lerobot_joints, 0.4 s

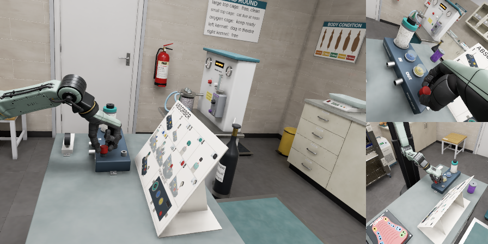R joints -14 13 98 28 -86 -48, 570 229 82, 3 0 -100, 42 91 1, 20, tips 20 35 148, 31 75 149, 8 75 149, -13 52 68. Torso joints 792. Base. Camera 1038 -528 524, -23 92 -33, 95 29 15
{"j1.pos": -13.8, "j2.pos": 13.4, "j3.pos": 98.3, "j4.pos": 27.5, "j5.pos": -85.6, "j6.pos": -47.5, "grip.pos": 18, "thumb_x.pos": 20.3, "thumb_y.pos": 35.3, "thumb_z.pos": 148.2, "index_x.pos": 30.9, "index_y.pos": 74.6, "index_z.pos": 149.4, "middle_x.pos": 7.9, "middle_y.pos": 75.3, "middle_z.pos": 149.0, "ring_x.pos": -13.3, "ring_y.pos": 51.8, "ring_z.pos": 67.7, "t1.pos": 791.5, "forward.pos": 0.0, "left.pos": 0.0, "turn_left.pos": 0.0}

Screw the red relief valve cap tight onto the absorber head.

{"j1.pos": -19.7, "j2.pos": 8.3, "j3.pos": 105.1, "j4.pos": 9.5, "j5.pos": -77.2, "j6.pos": -16.8, "grip.pos": 5, "thumb_x.pos": 21.9, "thumb_y.pos": 53.6, "thumb_z.pos": 143.1, "index_x.pos": 29.5, "index_y.pos": 66.4, "index_z.pos": 146.8, "middle_x.pos": 7.6, "middle_y.pos": 67.0, "middle_z.pos": 145.7, "ring_x.pos": -13.3, "ring_y.pos": 51.9, "ring_z.pos": 67.7, "t1.pos": 791.4, "forward.pos": 0.1, "left.pos": 0.0, "turn_left.pos": 0.0}
